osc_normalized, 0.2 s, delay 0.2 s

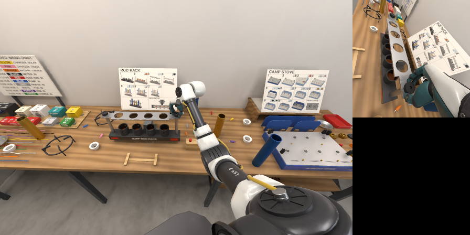R 593 -324 251, 0 0 -100, 93 36 0, 27, tips 14 25 125, 24 67 126, 6 67 126, -10 40 65, -21 39 59. Base. Head -28 42. Camera 66 -44 763, 66 -35 -67, -47 -88 0

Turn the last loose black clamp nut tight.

[0.001, 0.001, 0.001, -0.001, 0.000, -0.616, 0.76, 0.000, 0.000, 0.000, 0.000, 0.000, 0.000, 0.000, 0.000, 0.000, 0.000, 0.000, -0.014, 0.002, 0.000, -0.009, 0.000, 0.000, 0.000, 0.000, 0.000]
